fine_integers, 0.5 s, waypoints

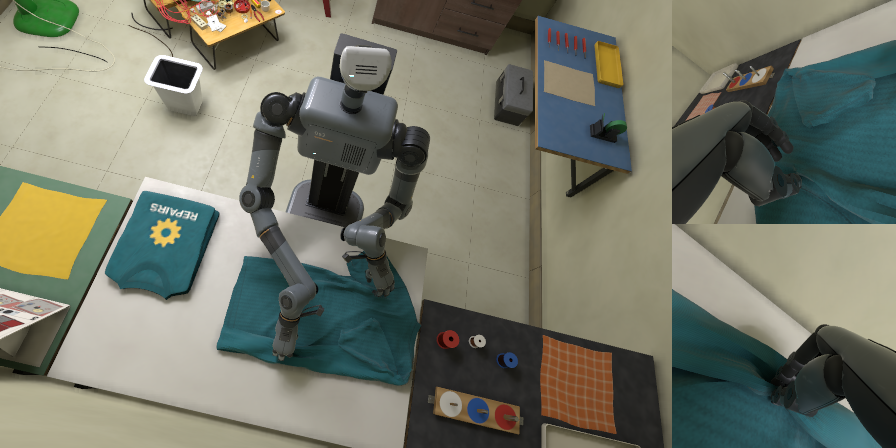R 738 15 26, 16 2 -99, 99 2 16, 0, tips 16 37 124, 24 51 125, 6 53 125, -13 48 121. L 472 235 105, 0 0 -100, -68 -73 0, 26, tips 17 -25 123, 25 -68 125, 6 -68 124, -14 -68 121. Base. Camera 821 27 1324, -40 2 -92, -24 96 13
73804,1531,2573,21183,21734,1849,0,1615,3725,12427,2385,5148,12523,560,5280,12526,-1265,4813,12144,47223,23513,10462,-29209,11465,23,2630,1734,-2538,12344,2543,-6801,12468,560,-6834,12418,-1449,-6823,12076,0,0,0

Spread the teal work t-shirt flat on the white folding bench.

73610,1482,2973,21094,21667,1793,0,2325,8074,9944,2188,2477,11129,560,3866,11723,-1217,4785,12135,47206,23436,10487,-29084,11566,48,2675,1716,-2484,12351,2561,-6794,12470,560,-6906,12433,-1465,-6862,12141,-38,0,-1
